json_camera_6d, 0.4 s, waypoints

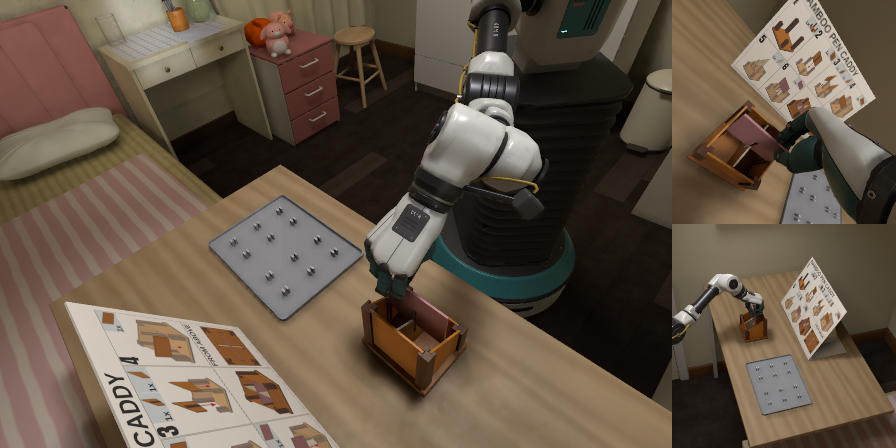R 93 91 540, -1 65 76, -68 56 -48, 1, tips 16 38 125, 24 55 126, 7 53 126, -9 41 62, -22 39 56. Base. Camera 601, -11 -70 -71
{"arm": {"position": [0.093, 0.091, 0.540], "rotation": [0.738, 0.518, -0.434, -0.675, 0.559, -0.482], "gripper": 0.001, "thumb": [0.016, 0.038, 0.125], "index": [0.024, 0.055, 0.126], "middle": [0.007, 0.053, 0.126], "ring": [-0.009, 0.041, 0.062], "little": [-0.022, 0.039, 0.056]}, "base": [0.000, 0.000, 0.000]}

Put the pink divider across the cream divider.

{"arm": {"position": [0.096, 0.109, 0.559], "rotation": [0.734, 0.521, -0.434, -0.679, 0.552, -0.485], "gripper": 0.000, "thumb": [0.015, 0.044, 0.123], "index": [0.023, 0.052, 0.125], "middle": [0.007, 0.051, 0.124], "ring": [-0.010, 0.041, 0.061], "little": [-0.021, 0.039, 0.056]}, "base": [0.000, 0.000, 0.000]}
